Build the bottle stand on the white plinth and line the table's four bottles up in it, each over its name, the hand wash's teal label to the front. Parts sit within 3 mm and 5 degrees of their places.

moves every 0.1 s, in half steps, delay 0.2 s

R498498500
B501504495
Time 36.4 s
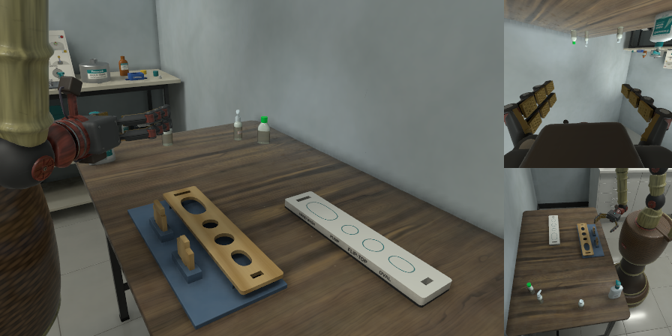C524 R443555425527507596404509526132e438447354

B503513481
R494496502 B506525463
B509536447
B511543438
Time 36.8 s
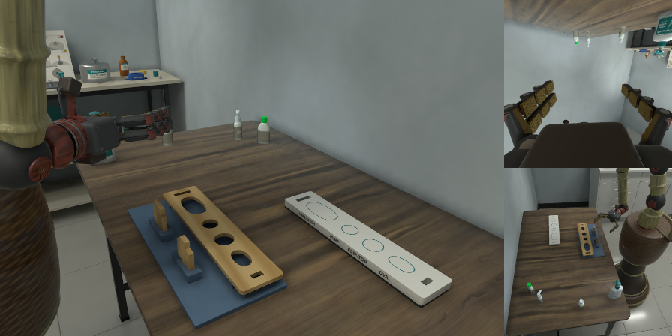C524 R443555425532507595405509531132e434447355

B511545435
B510542439
B508534449
B506524465
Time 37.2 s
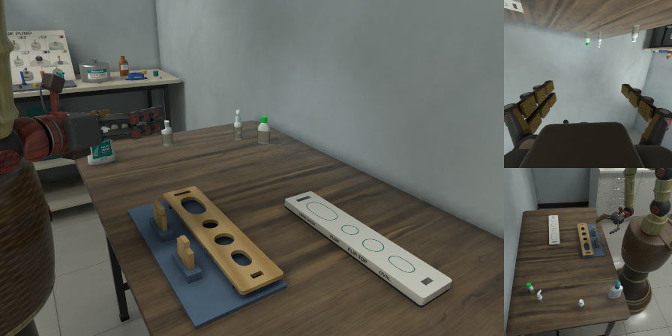C524 R441555427550508586414509549132e421447358

B503511483
hold
hold
hold
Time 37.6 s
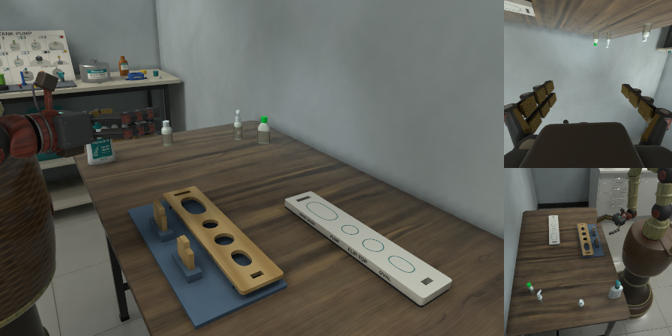C524 R441555426554508584416509554132e416447359

hold
hold
R490504510498492502460
R485512516495484507460
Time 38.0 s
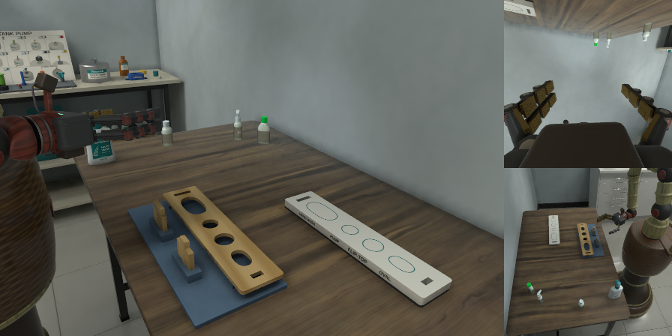C524 R442555426554508584416509553132e417447360

R479520523492476512460
R472526529490470512500
R465530528487468513500
R464532522483466516460
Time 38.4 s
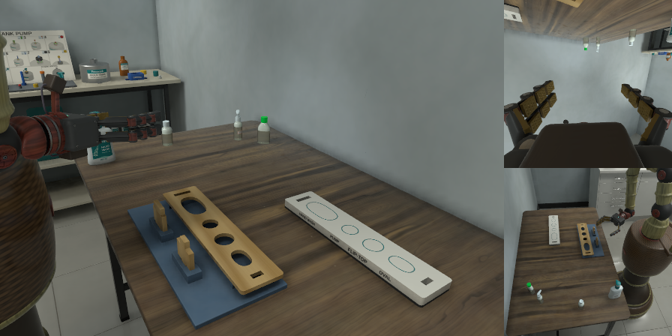C524 R438559430539515591408505539127e419445362

R467532516481468515460
R468532511480468513460
R469532507478468513460
R470532503476470514460
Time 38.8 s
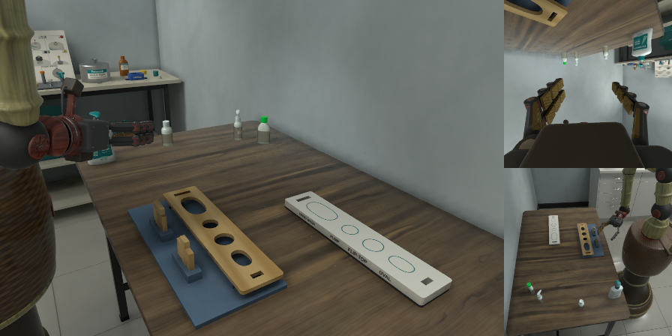C524 R431567434515529595401498516093e422442368

R475530497474470510460
R476528493473472508461
R481526488471474509500
R486524483471474507500
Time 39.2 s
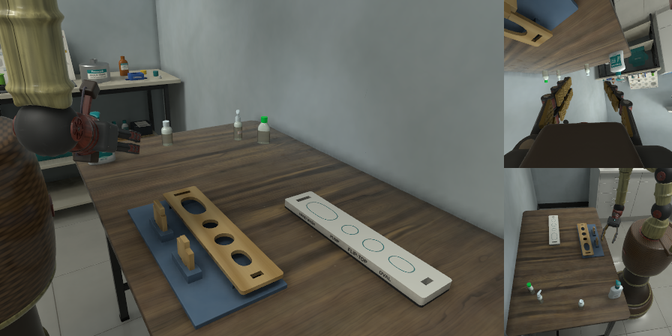C524 R426574434491546588401491495061e423438375

R491522479470474503500
R495520479467476501500
R501516477467476501500
R505510476467478499500
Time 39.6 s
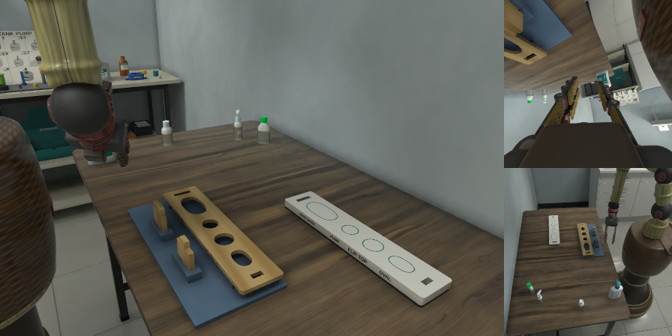C524 R424580429473565571404484478040e422433382

R511506475466478495500
R517502476466480493500
R521496477465480491500
R526490480465482489500
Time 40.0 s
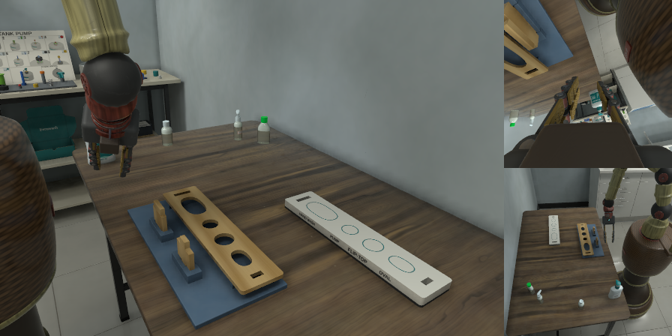C524 R427581423466581548407480468040e420427391

R531482483466482487500
R532476487468482485500
R535468490467482483500
R533462493469484480500
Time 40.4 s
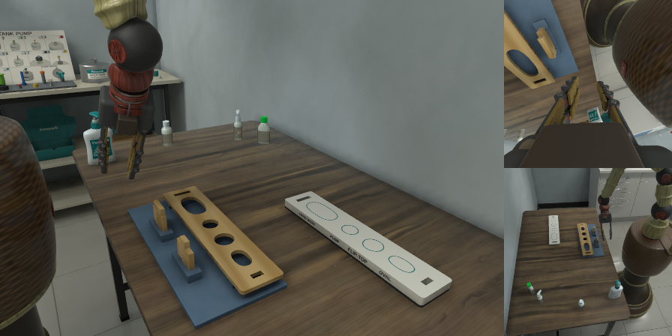C524 R434579420469591526410480462040e413420399

R534454496468484478500
R533448499470486478500
R530442504472486476500
R526438504472488476500
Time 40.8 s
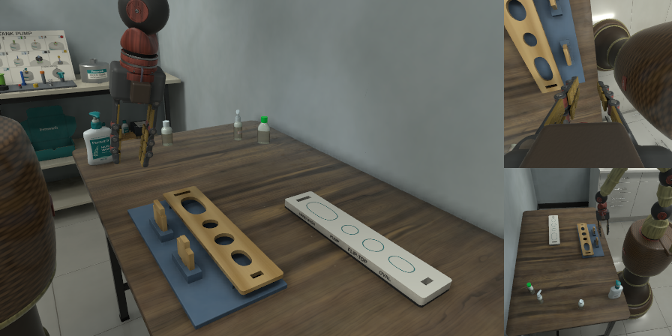C524 R441570419482598501412485456040e401412406

R521432503471488474500
R516430500473490473500
R512426499475492471500
R510428498475492473500
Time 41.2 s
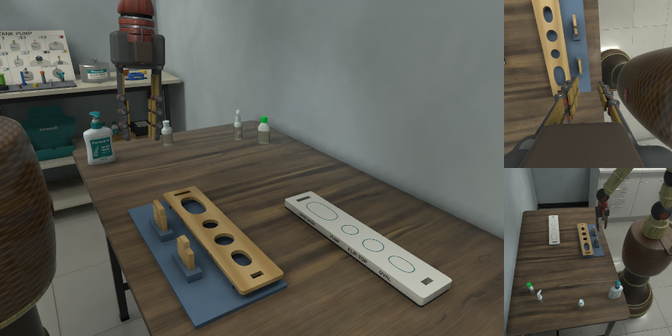C524 R446556420502598481414492450040e385406408

R507440494481494478500
R505454495486498483500
R503474495492500490500
hold
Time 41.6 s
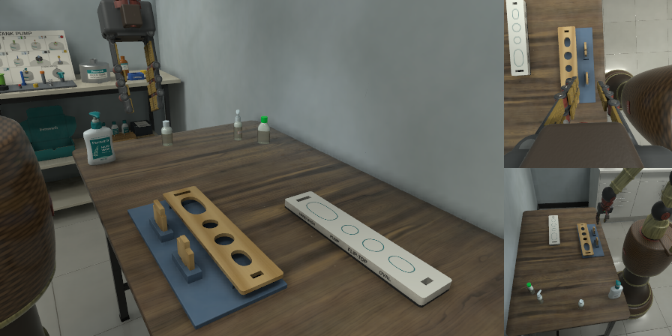C524 R448544420520593468415500447040e373403406

hold
hold
hold
hold
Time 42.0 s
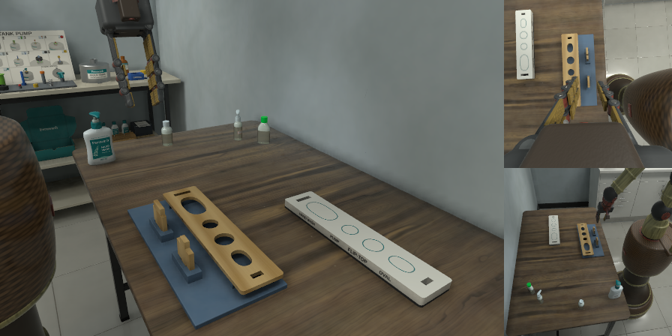C524 R448543420521592466415500447040e372403406

R497496495
R497496495
R497496495
hold
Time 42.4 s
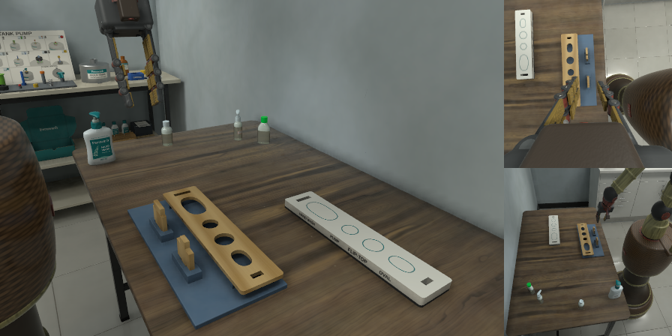C524 R448543419521592466415500447040e372403406

hold
hold
R500502498
R500510498e505512503
R498522498e502526502
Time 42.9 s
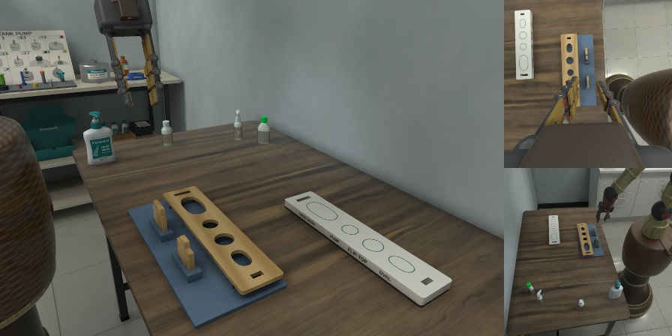C524 R448543419521592466415500447040e372403406

R497534497e504536501
R499544496e510540506
R500546498e512540506
R500540498e507540505
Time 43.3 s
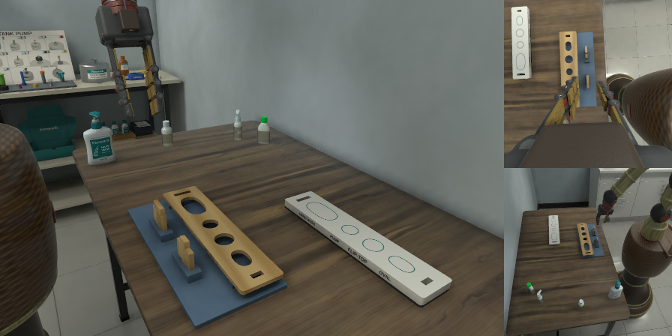C524 R448550419521592466415500447040e373410406

R500532498e502538502
R498534498e502538502
R498536498e504538501
R500536498e505538503
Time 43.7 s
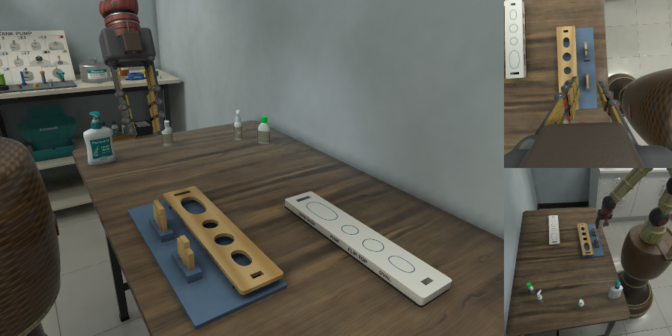C524 R448559419521592466415500447040e373418406

R500534498e502538502
R500534498e502538502
R500534498e502538502
R500536498e504538501
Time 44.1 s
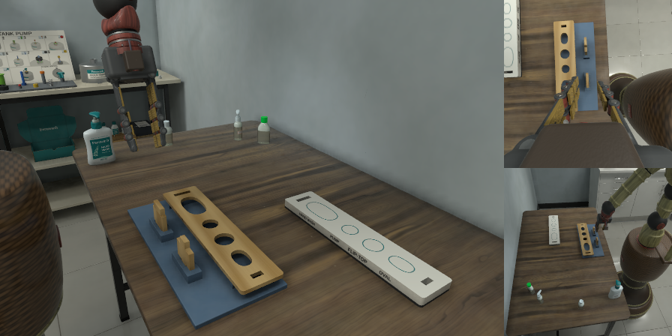C524 R448568419521592466415500447040e373426406

R500536498e502538502
R499536496e502538502
R500534498e502538502
R498534498e502538502
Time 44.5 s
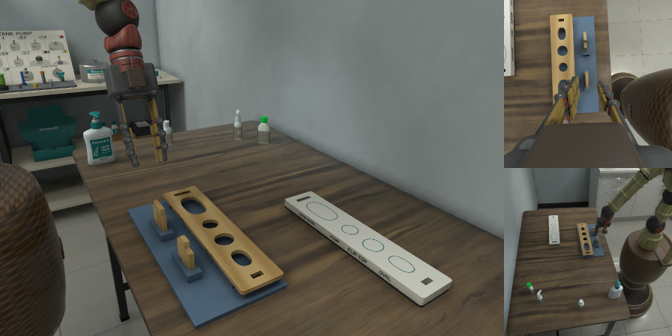C524 R448575419521592466415500447040e373434406

R498534498e502538502
R500534498e502538502
R500534498e502538502
R500530498e500536500
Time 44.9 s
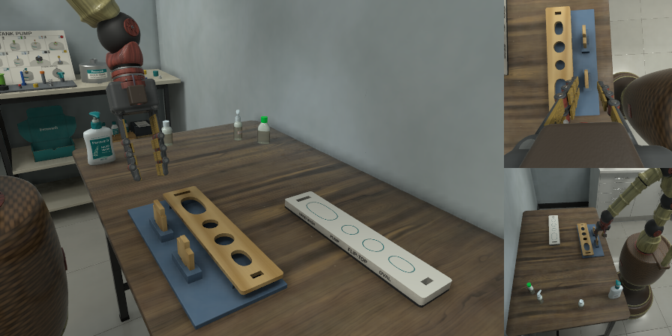C524 R448583419521592466415500447040e373442406

R500518498e493532495
R500506498
hold
hold
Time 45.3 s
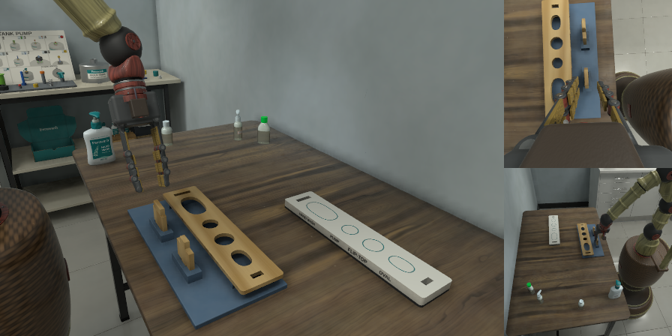C524 R448588419521592466415500447040e372448405

hold
hold
R503512493
R508528488500498500500
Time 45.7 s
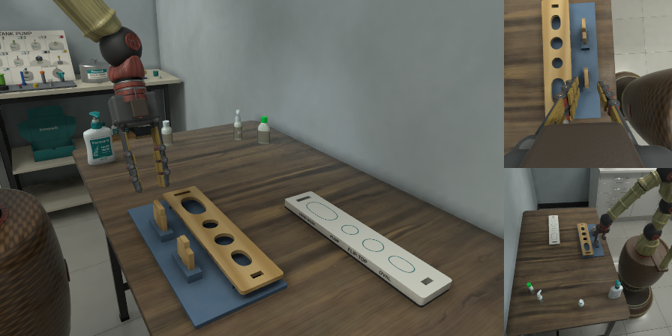C524 R448588419521592466415500447040e372448406

R514546482
R518552480
R512546481
R507534484502498498476
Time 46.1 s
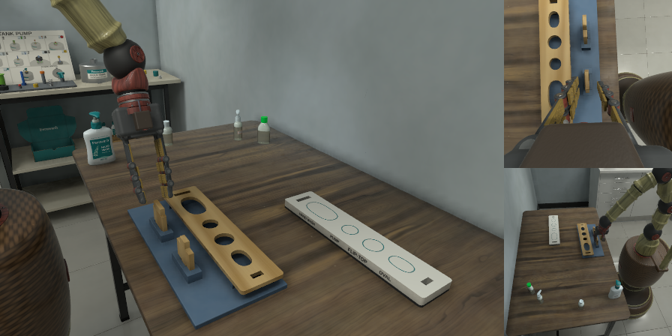C524 R451597416521592466415500447040e380451409

R505524487
R504518489500500500500
R503510495
hold
